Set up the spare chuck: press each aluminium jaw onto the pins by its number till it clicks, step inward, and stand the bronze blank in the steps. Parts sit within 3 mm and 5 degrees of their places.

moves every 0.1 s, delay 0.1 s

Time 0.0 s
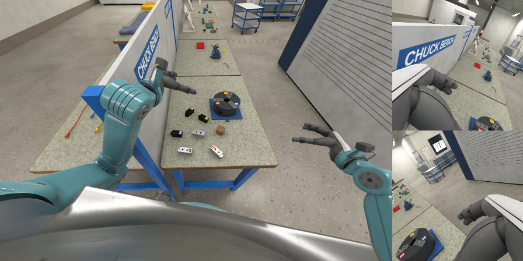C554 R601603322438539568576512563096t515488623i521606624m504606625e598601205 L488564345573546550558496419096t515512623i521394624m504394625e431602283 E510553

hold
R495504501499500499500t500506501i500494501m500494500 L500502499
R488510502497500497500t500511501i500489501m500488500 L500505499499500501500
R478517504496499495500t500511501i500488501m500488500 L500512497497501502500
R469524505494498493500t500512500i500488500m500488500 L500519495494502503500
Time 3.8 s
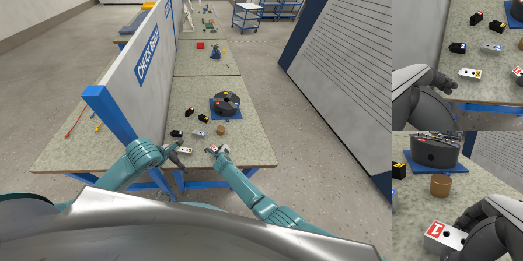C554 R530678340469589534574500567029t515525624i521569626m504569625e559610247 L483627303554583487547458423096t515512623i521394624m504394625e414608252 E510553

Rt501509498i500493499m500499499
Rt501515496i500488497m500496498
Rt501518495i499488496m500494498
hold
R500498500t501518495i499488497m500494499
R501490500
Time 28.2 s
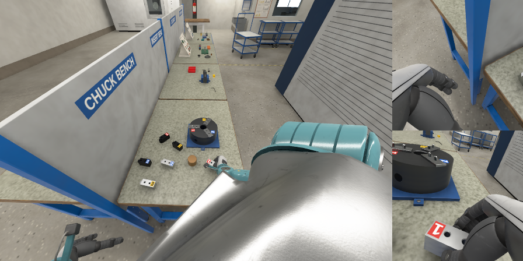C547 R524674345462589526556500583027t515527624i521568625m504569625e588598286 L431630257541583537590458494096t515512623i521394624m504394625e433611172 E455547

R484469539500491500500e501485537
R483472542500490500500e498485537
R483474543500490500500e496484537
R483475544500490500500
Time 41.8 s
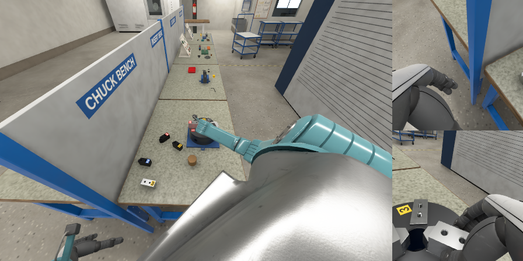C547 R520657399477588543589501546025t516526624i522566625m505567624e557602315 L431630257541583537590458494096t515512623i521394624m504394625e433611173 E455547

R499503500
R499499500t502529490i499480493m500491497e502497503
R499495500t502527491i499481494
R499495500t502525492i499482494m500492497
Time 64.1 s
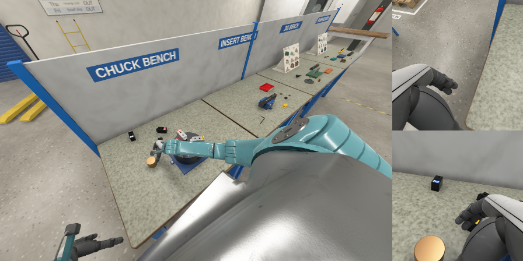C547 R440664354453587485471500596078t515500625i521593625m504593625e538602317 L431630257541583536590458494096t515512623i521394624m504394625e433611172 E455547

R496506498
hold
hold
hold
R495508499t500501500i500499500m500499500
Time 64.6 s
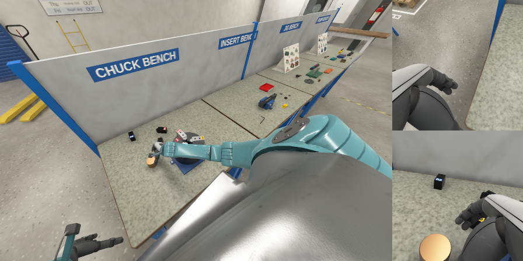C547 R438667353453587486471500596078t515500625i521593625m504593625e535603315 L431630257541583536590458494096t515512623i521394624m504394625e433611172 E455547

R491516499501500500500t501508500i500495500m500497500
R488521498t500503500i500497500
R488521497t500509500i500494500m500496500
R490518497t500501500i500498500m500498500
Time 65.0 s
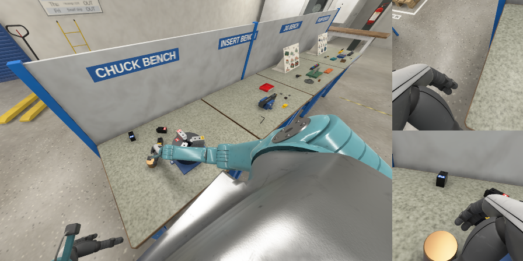C547 R435672353453587486471500596070t515505625i521590625m504591625e529604313 L431630257541583536590458494096t515512623i521394624m504394625e433611172 E455547

R493513498t500505500i500496500m500498500
R496508499t501515499i500490500m500494500
R498504499t500503500i500495500m500495500
R499502500i500493500m500491500
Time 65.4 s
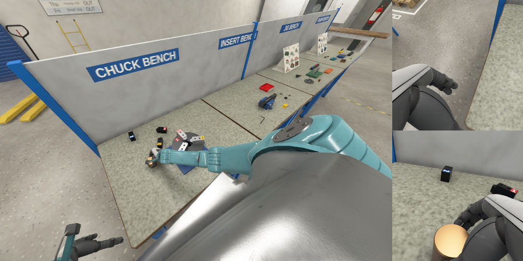C547 R432678352453587486471500596059t515511625i521584625m504587625e522604310 L431630257541583536590458494096t515512623i521394624m504394625e433611172 E455547

Rt500496500i500499500m500488500
Ri501500500m500488500
Rt500503500i500498500m500498500
Rt501517498i500489498m500498498
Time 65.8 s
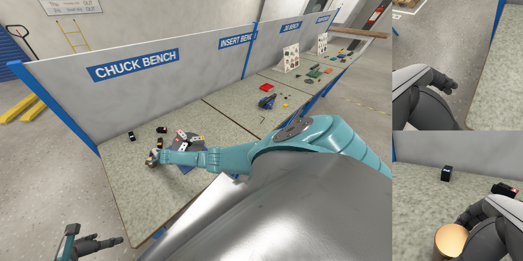C547 R432679352453587486471499596054t515510625i521580626m504577626e521604309 L431630257541583536590458494096t515512623i521394624m504394625e433611171 E455547

Rt502529495i499481497m500494498
Rt502533493i499480496m500490497
Rt502530493m500489497
Rt502533492i500477495m500486497
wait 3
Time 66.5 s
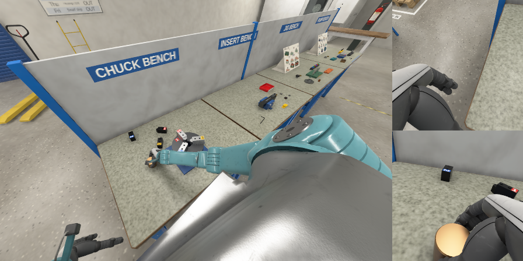C547 R432679352453587486471499596048t516514624i522577625m504577625e521604309 L431630257541583536590458494096t515512623i521394624m504394625e433611171 E455547

R501489500
R504478501500501500500
R511464506500503501500e530499513
R523454509500506500500e538498516
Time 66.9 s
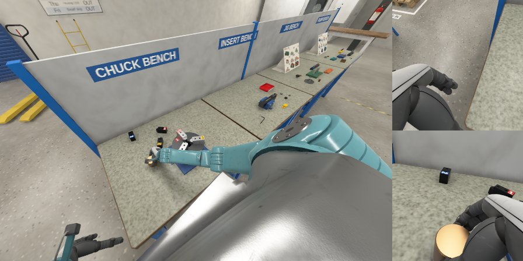C547 R433674352453587487472500596048t514514624i522576625m503577625e524604310 L431630257541583536590458494096t515512623i521394624m504394625e434611171 E455547

R532453512500508500500e542496514
R536456514500510501500e540495511
R539460516500511501500e538493510
R540461516500511501500e536492509
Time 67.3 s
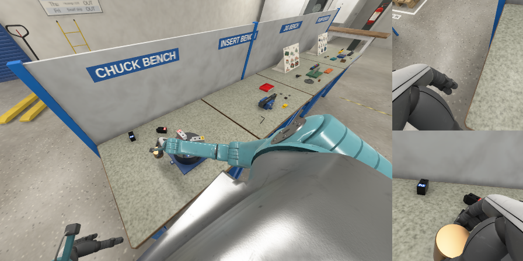C547 R446657357452587493485500599048t513514624i522576625m503577625e541603315 L431630257541583536590458494096t515512623i521394624m504394625e433611171 E455547

R541463517500511500500t506534492e535490508
R543465517500511500500e534488508
R545468518500512500500e534486507
R545471519500512501500e533484505
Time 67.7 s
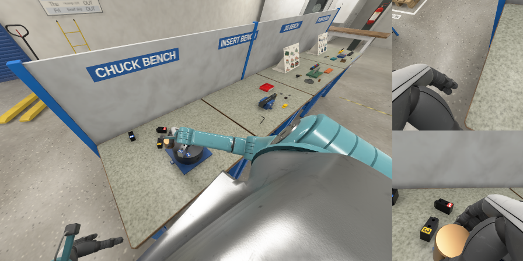C547 R464643364451587501501500600048t515513625i522576625m503577625e556599318 L431630257541583536590458494096t515512623i521394624m504394625e433611171 E455547

R545476519500512501500e531484503
R543484517500512500500e528485502
R534498513500510500500e520490499
R524508510501507500500e512496496
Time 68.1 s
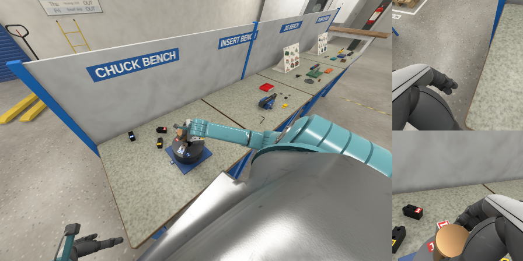C547 R482636372452587508518501598048t515513625i522576625m503577625e569593319 L431630257541583536590458494096t515512623i521394624m504394625e433611171 E455547

R513513505e504501495
R505511502e500503497
R501505499e498502499
Re499500500
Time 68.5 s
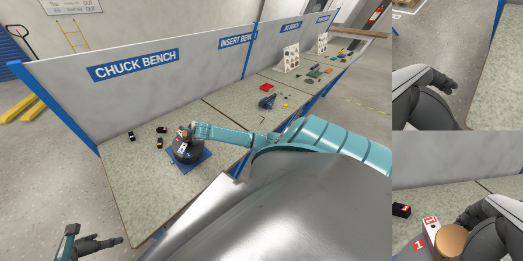C547 R487642374452587511522500597048t515513625i522576625m503577625e572593317 L431630257541583536590458494096t515512623i521394624m504394625e433611171 E455547

hold
hold
R500501500499501499500
R500504501498501498500
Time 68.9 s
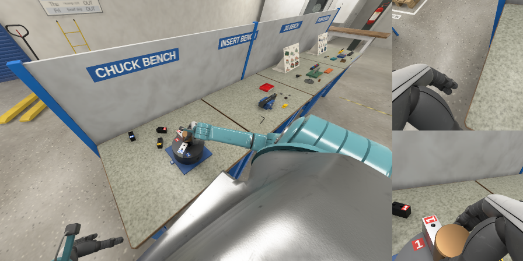C547 R487642374452587511523500597048t515513625i522576625m503577625e572594317 L431630257541583536590458494096t515512623i521394624m504394625e433611171 E455547

R500505500
R501504500
R501504499
R501504499
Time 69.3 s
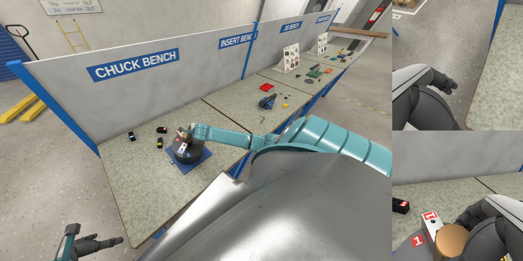C547 R487645374454588510523501597048t515513625i522576625m503577625e571595316 L431630257541583536590458494096t515512623i521394624m504394625e433611171 E455547

R501504499
R500503499
R500501499
R501501499
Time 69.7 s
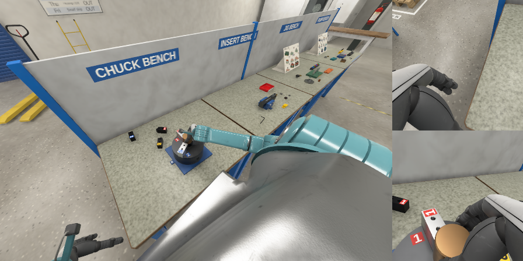C547 R487648374454588510523501597048t515513625i522576625m503577625e570596316 L431630257541583536590458494096t515512623i521394624m504394625e433611171 E455547

hold
R500501499
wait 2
R500502499t502518497i499489498m501494498
R500501499t499500500i500499500m500499500
R500500499t500499500i500501500m500501500
Rt500498500i500501500m499501500
Rt500499500i500502500m500502500
R500499500t500498500i500502500m500502500
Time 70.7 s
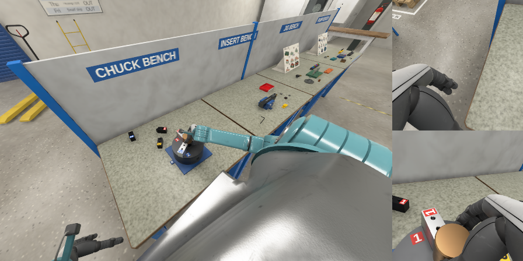C547 R487648374454588510523501597053t515511625i522579625m504579625e570596316 L431630257541583536590458494096t515512623i521394624m504394625e433611171 E455547

R500493500t500494500i500508500m500508500
R500485500t500490500i499514500m500514500e504493506
R501478498t500490500e506490508
R504473493t500494500m500507500
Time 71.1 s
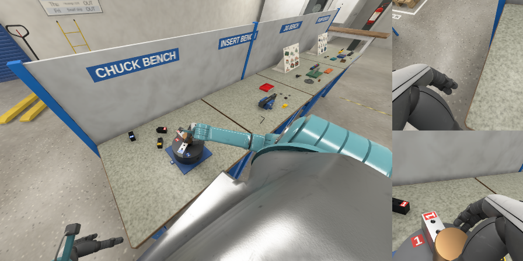C547 R487644374454588510523501597071t515504625i521590626m504590626e571594317 L431630257541583536590458494096t515512623i521394624m504394625e433611171 E455547

R509472483i500501500
R514472474
R517474468
R518477467t500501500e524483497
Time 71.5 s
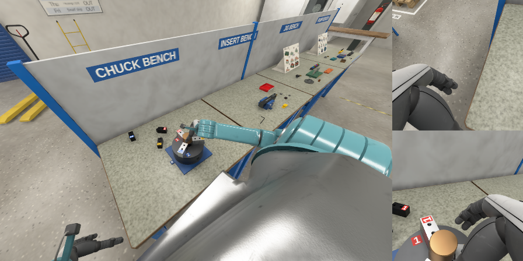C547 R491632366454588510523501597079t515500625i521593626m504594626e577589318 L431630257541583537590458494096t515512623i521394624m504394625e433611171 E455547

R516482471e520484498
R512486476e515487497
R508491483
R506494489
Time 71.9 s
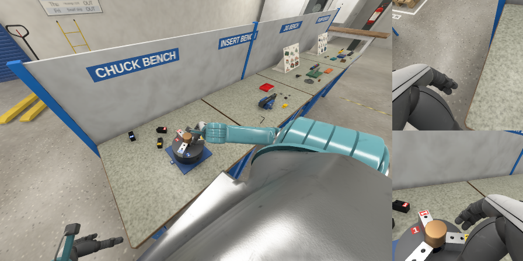C547 R497624354454588510523501597078t515501625i521593626m504594626e586583316 L431630257541583537590458494096t515512623i521394624m504394625e433611172 E455547

hold
R501499499
hold
hold
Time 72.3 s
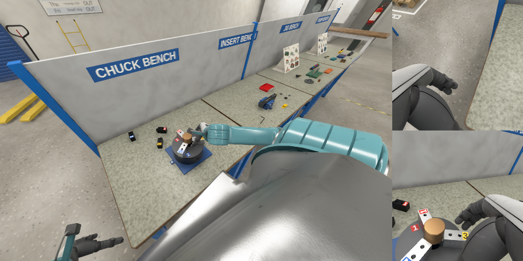C547 R499624352454588510523501597078t515501625i521593626m504594626e588582315 L431630257541583536590458494096t515512623i521394624m504394625e433611171 E455547

hold
hold
hold
hold
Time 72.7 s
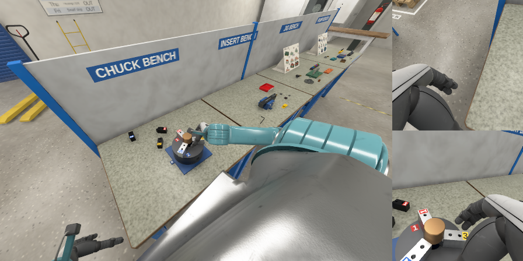C547 R499624352454588510523501597078t515501625i521593626m504594626e588582315 L431630257541583536590458494096t515512623i521394624m504394625e433611171 E455547

hold
hold
hold
hold
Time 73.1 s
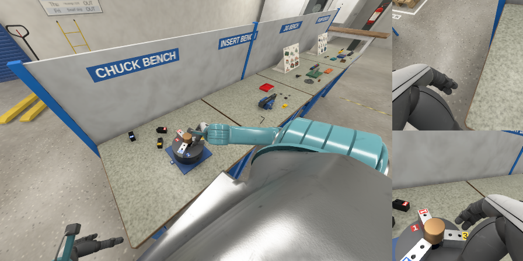C547 R499624352454588510523501597078t515501625i521593626m504594626e588582315 L431630257541583536590458494096t515512623i521394624m504394625e433611171 E455547

done
